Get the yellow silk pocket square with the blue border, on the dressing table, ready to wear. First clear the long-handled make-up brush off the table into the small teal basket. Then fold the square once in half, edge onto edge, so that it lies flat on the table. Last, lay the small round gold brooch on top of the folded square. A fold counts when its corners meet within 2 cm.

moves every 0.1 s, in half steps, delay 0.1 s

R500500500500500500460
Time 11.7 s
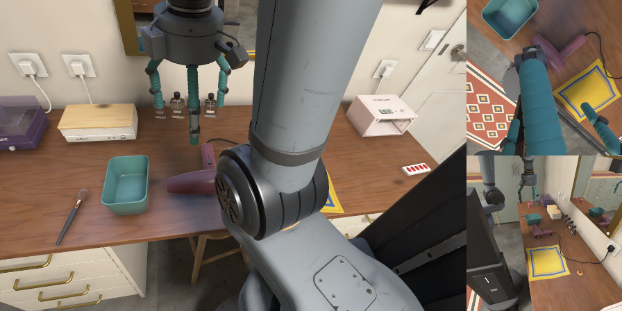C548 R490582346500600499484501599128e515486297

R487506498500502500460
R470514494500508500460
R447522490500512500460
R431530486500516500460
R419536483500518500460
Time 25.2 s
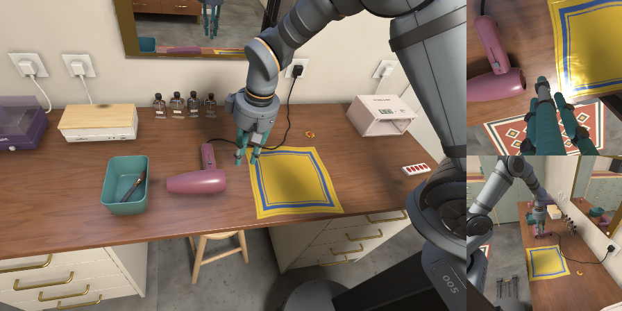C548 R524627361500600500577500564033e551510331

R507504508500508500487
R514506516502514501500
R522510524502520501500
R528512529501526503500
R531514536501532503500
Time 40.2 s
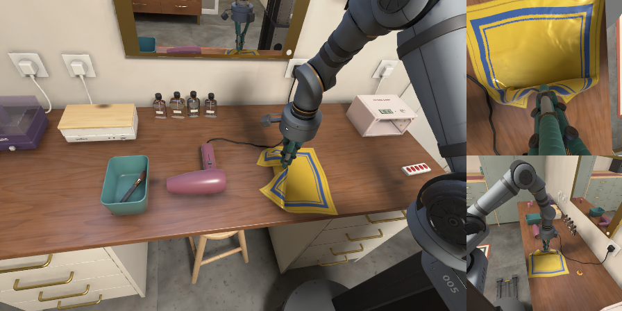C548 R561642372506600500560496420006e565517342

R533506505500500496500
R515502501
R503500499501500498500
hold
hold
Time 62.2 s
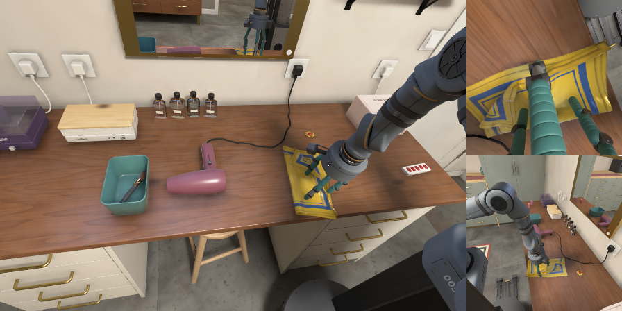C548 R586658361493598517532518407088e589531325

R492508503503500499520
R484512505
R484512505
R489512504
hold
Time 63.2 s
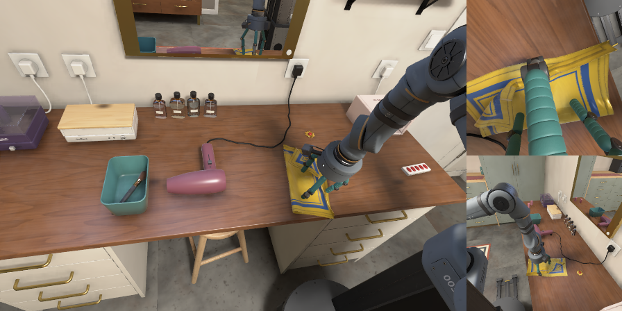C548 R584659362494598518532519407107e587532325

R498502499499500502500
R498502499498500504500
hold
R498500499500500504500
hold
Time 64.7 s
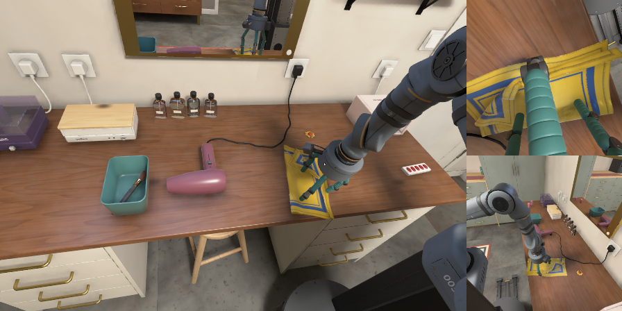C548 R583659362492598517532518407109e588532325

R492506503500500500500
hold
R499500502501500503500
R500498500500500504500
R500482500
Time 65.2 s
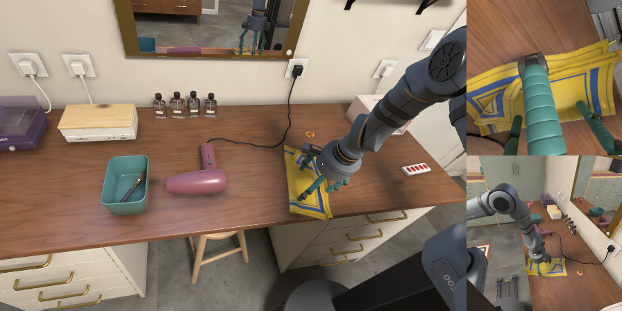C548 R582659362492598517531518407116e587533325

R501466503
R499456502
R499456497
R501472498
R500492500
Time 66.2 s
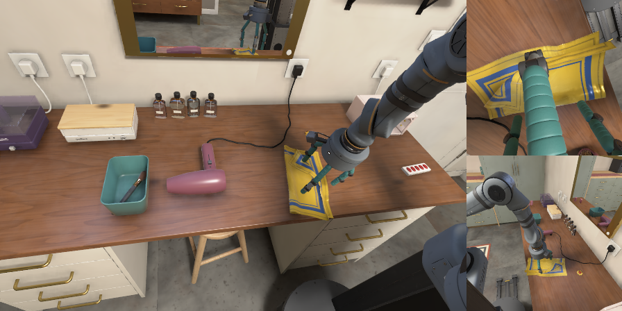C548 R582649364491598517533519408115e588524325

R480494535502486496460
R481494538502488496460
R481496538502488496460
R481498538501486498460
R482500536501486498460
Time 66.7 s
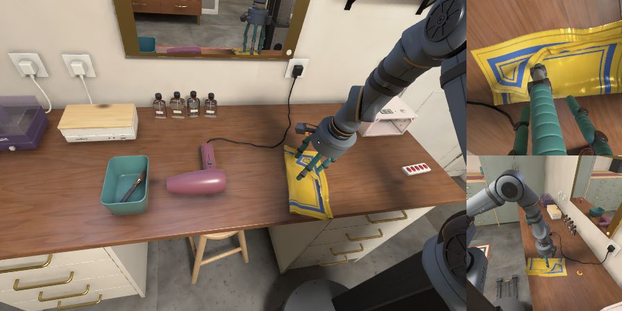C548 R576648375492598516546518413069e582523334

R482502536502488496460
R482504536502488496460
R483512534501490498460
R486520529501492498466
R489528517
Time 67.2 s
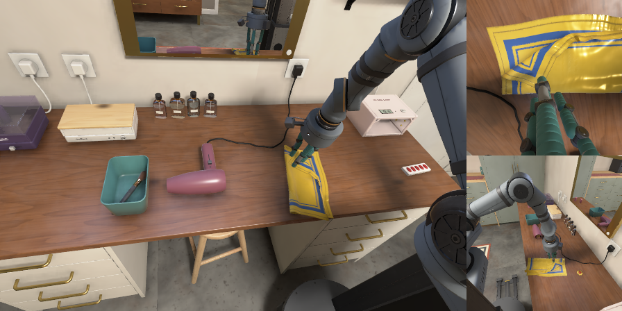C548 R572650383493598516555517418028e579525341

R495532506
R499532502
R500526500
R501520503
R500514500
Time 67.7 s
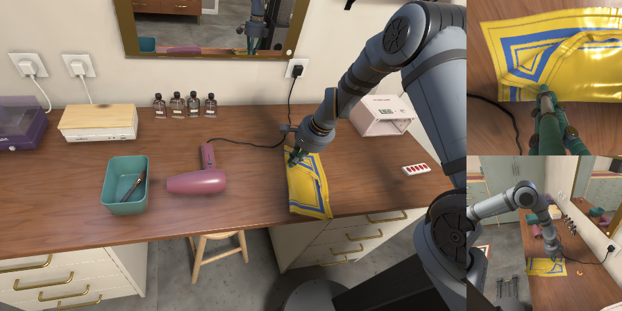C548 R571658385494598516556517419005e578532345

R500508500
hold
hold
R505502509499498502540
R509498518499498502540
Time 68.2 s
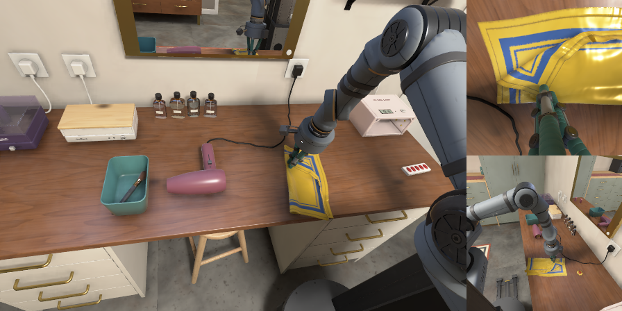C548 R571658385493598516556517419005e578534345

R511498519499500502540
R508500515499500502540
R506502514500500500540
R507502512498500499535
R507504512
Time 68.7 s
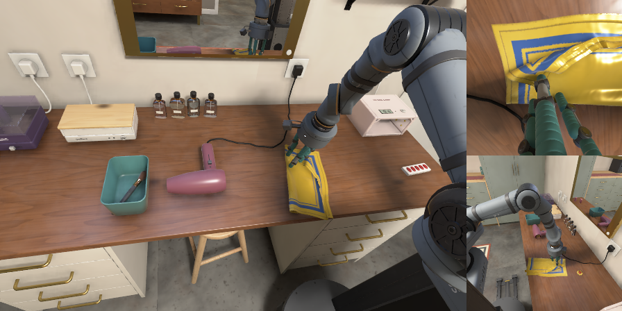C548 R574657389492598515556517419044e581534347

R504504511
R502504505
hold
hold
hold
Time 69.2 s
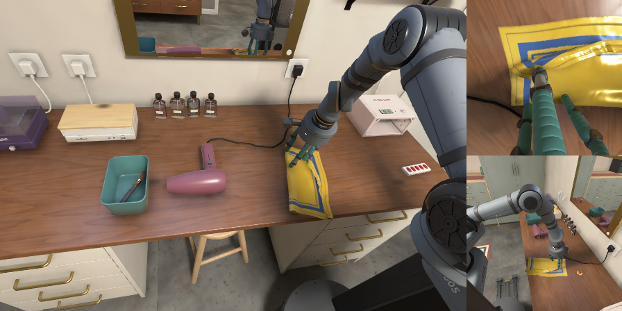C548 R575657391492599514556517419065e582535349

R504506511502500501540
R510508521502500501540
R511510523501500498540
R508512520501500498540
R505512516503500499540
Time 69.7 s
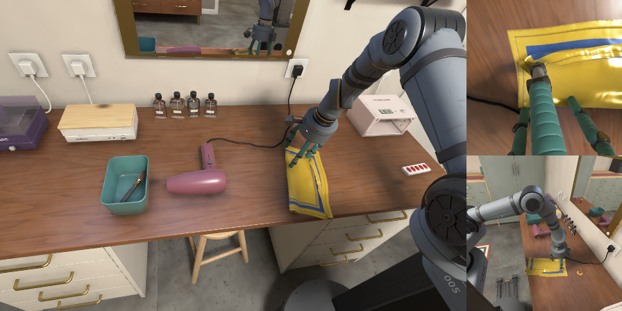C548 R576658395492599514556516419088e583536351

R505514516503500499536
R506514514
R506512514
R503508508
hold
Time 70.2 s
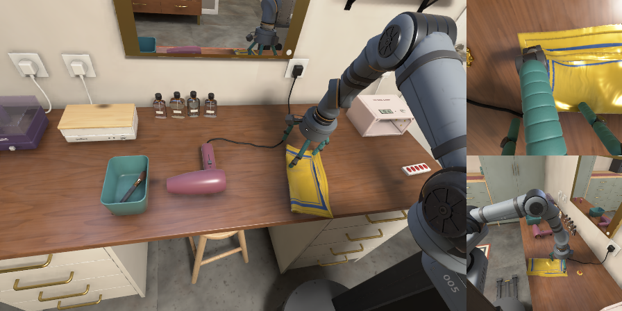C548 R578660399492599514556516419128e584539354

hold
hold
hold
R500492500
R500484500
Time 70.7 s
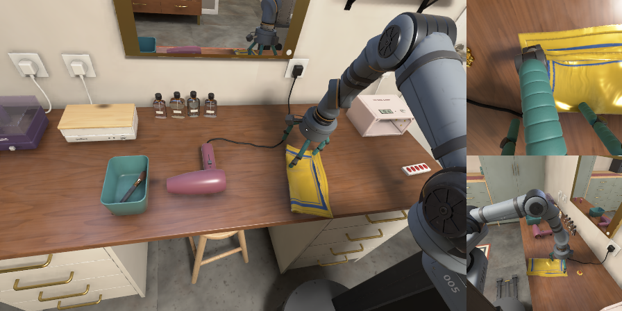C548 R578660399492599514556517419127e584539354

R500478500
R500478500
R500486500
hold
hold
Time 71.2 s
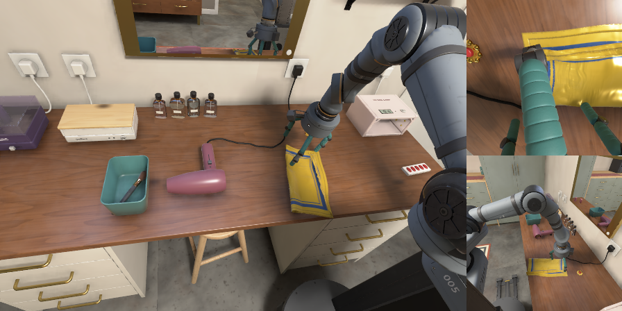C548 R578655399492599515556517419128e584535353

hold
R500480496500506500464
R502462487501514503500
R509464460501520503500
R518478433499524502500
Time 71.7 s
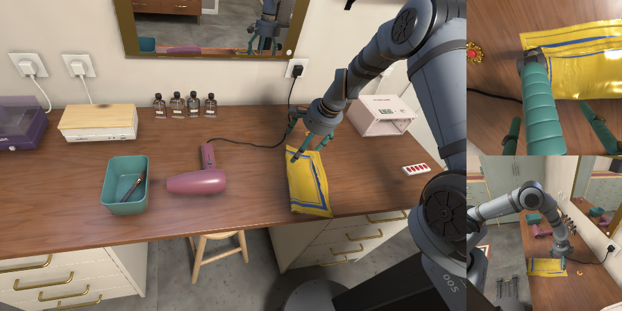C548 R578650397492598516550518415119e584531350

R518488418498528504500
R518494415498528504500
R518496413499526502500
R519498416499524502500
R517506426499518502500
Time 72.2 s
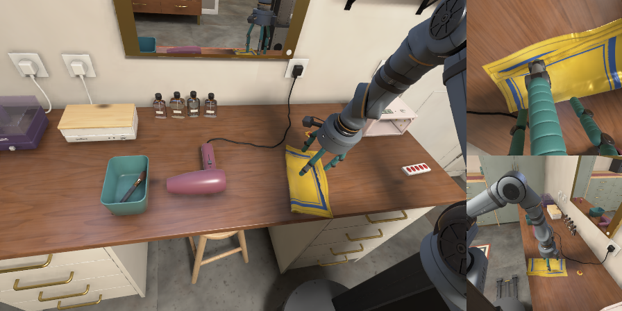C548 R583647374493598518527519406092e586523335

R513514442
R508524466
R504528488498500499500
R502520496
hold
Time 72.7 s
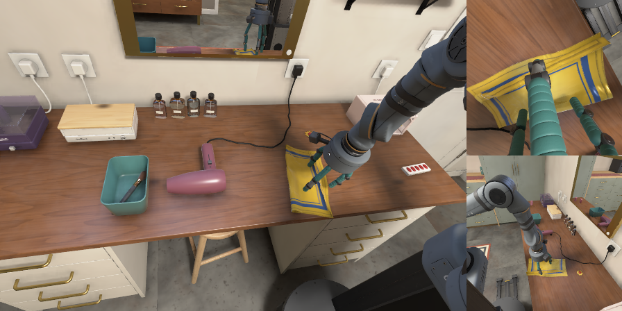C548 R585652364493598518521519404092e589526325

hold
hold
R498512499498496499500
R496522498500494500500
R498522499500492500500
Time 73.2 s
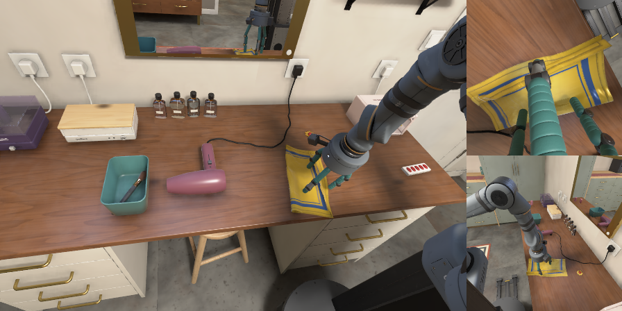C548 R585654364493598517523518404092e589527326

R499518497500494500500
R500514500500496500500
R498512499500496500500
hold
hold
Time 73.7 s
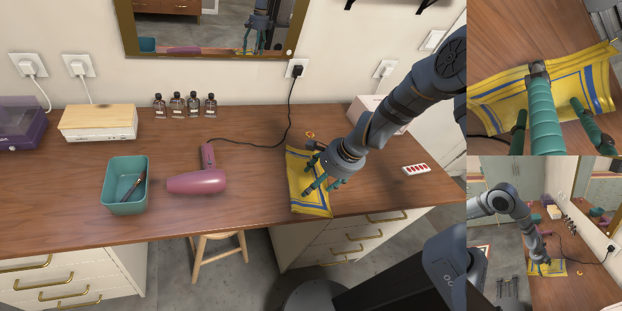C548 R585658363493598517527519406092e589531326

hold
R493506501500500500511
R489508504
hold
R496504500500500504500
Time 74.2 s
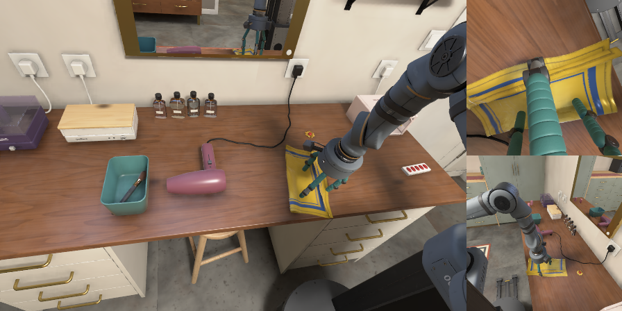C548 R584658364494598517527518406103e588532327

hold
R498500499500500504500
R497490501
R497478501
R500468500
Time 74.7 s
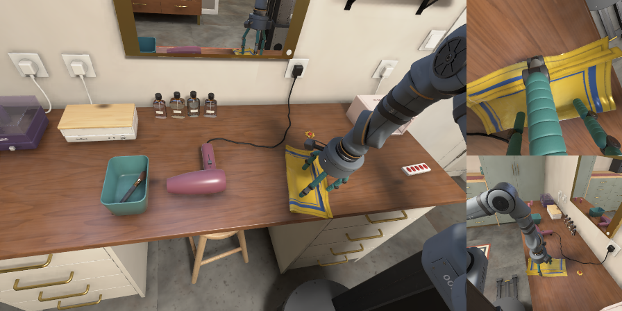C548 R584657364492598517527519406103e589531326

R500468500499500502500
R500480500
hold
hold
hold
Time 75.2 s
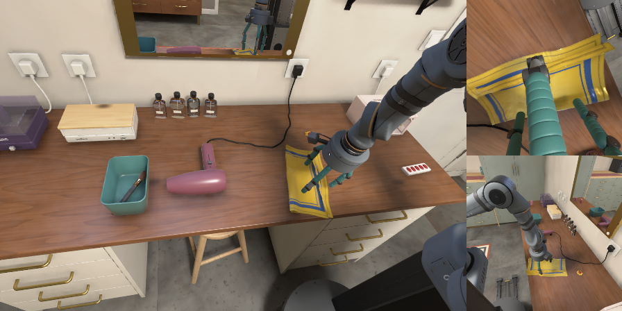C548 R584651363491598517527519405103e589526325

R498498504499488497460
R499494506498476495460
R500492509496468494460
R499492511496464494460
R498490513496464494460
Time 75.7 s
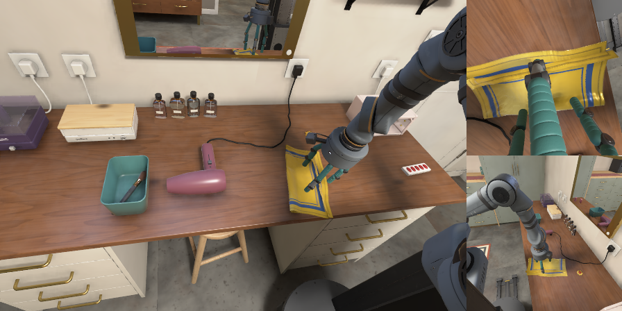C548 R584650365492599513545516412088e588525327

R499490511496464494460e495500515
R499494511495464493465e492498512
R498494513495464493500
R497496514496464494500
R498498513496464494500
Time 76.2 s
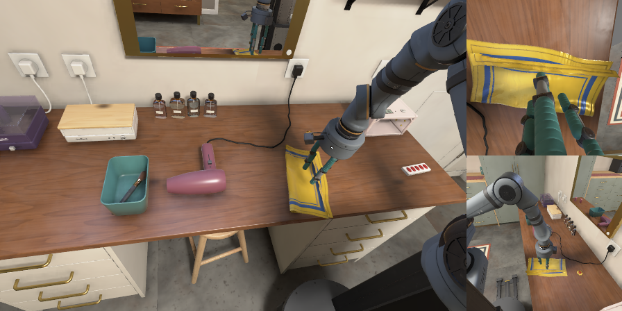C548 R583648368494600507573509432043e586524332

R499502511497464492500
R500506513497464492500
R499510511496464494500
R500512509496464494500
R499514502496464494500
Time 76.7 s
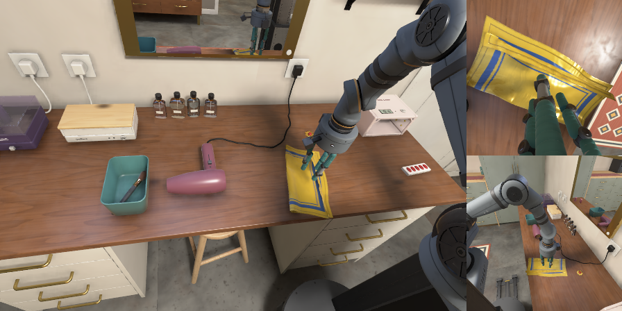C548 R583649371499600502592501461040e583526337

R500514500496464494500
R500512500497466492500
R499512502496472494500
R500520500497482496500
R502528501
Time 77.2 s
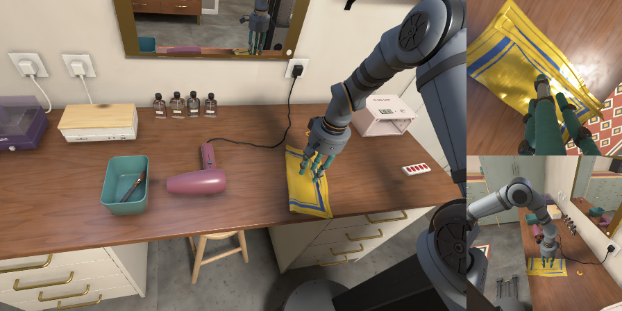C548 R583653372505600499599495491040e581529340

R500526500
R500518500
R500510500
R500504500
hold
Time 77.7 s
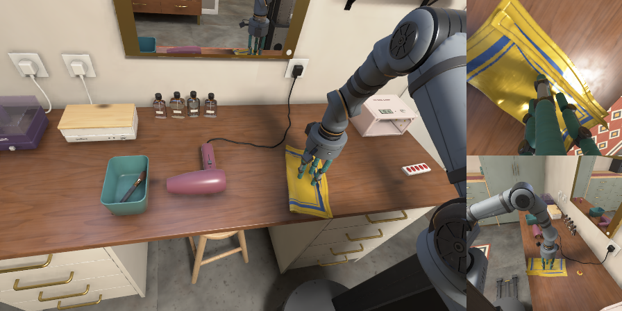C548 R583658372505600499600495492040e580533342

hold
R512504499500500500540
R523506498502500501540
R526506497500500500540
R520508496500500500540
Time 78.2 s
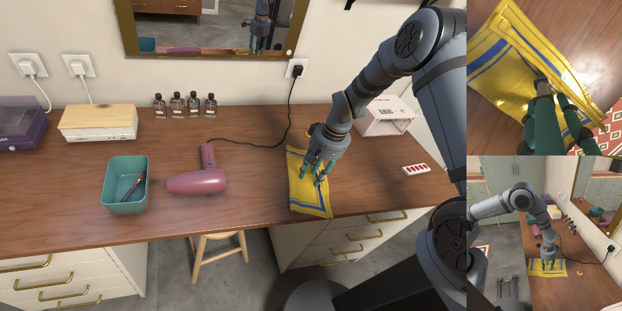C548 R587658371504600500600496493051e583533342

R517508497498500499540
R517510497498500499540
R517512497498500499540
R517512497499500497540
R517512497499500497533
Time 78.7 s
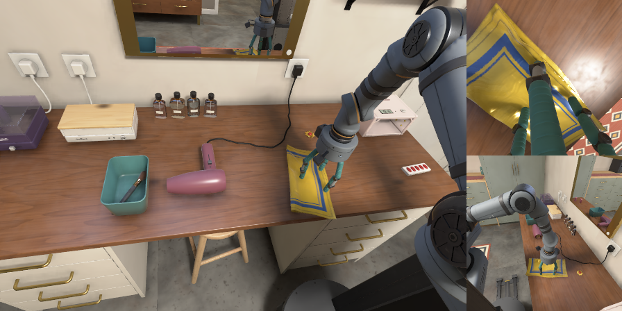C548 R591659371502600500600498493091e587533343

R514512498
R510510498
R507506499
hold
R503502499501500498497
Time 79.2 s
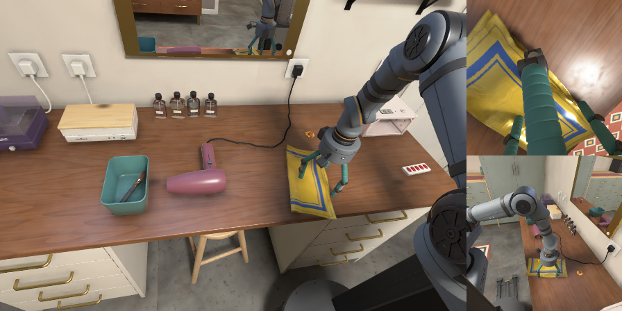C548 R593661371503600500600497493120e589535344

hold
hold
hold
hold
hold
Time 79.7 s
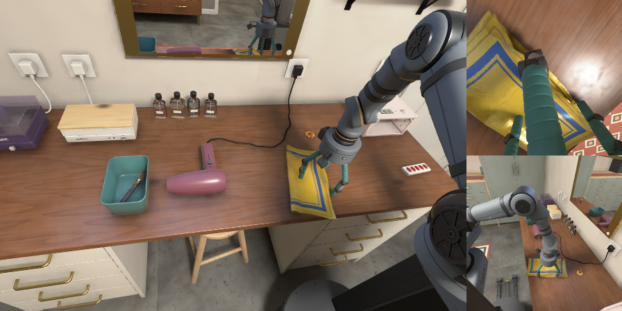C548 R593661371502600500600498493118e589534344

R501486498498502499460
R501470498498504499460
R502466501501512498460
R503470499500522500460
R503472499500528500460
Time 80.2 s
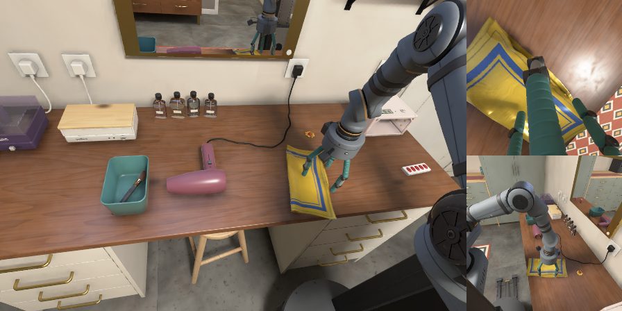C548 R594655371503600500599497486096e589530342

R504470502500532500460
R504468500499534502460
R507468499501534503460
R509470500501534503461
R507472499499532502500
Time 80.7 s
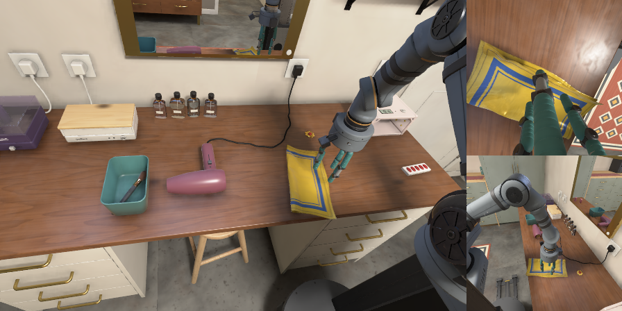C548 R595646371501600500590499457051e590524338

R506474501500528500500
R506478501500526500500
R506482501500520500500
R505488498499514502500
R503494499499508502500
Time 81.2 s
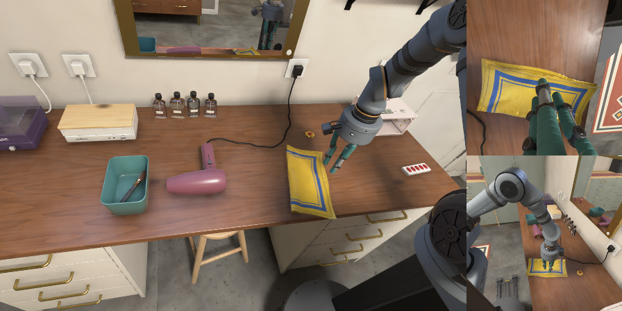C548 R597640371501600500577499437026e591520336

hold
hold
hold
R495504488501490498540
R490510475501478498540
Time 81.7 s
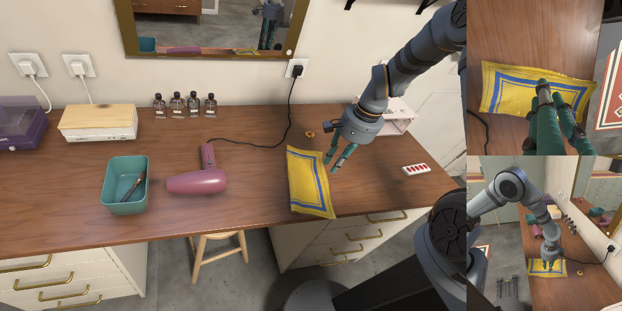C548 R597640371500600500576500435026e592519336

R485514463502470501540
R485516459500466500540
R484516456500464500540
R482518455500464500540
R481518457500464500540
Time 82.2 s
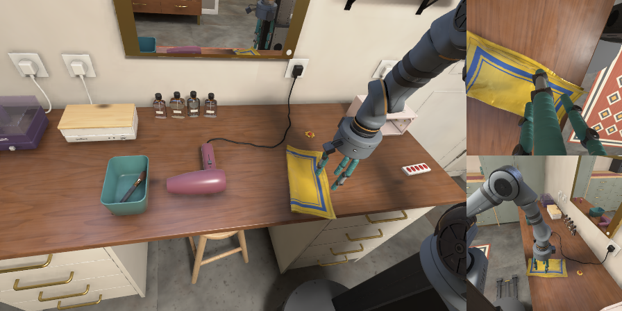C548 R593644360500600500592500461063e589519331

R484518456500464500533
R484520461500466500500
R486524464498468499500
R492534476498480499500
R498542486
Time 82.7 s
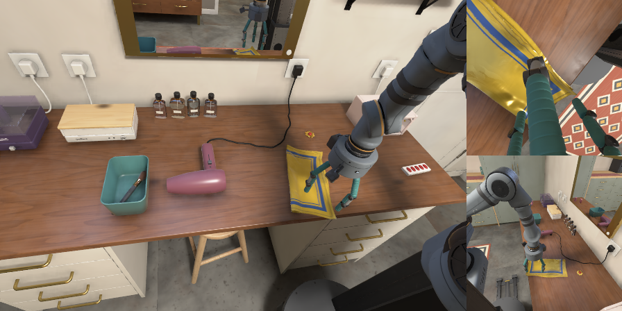C548 R588650349500600501600500492100e587520328

R503540495
R504534497
R504526500e504524504
R504518500
R503510499
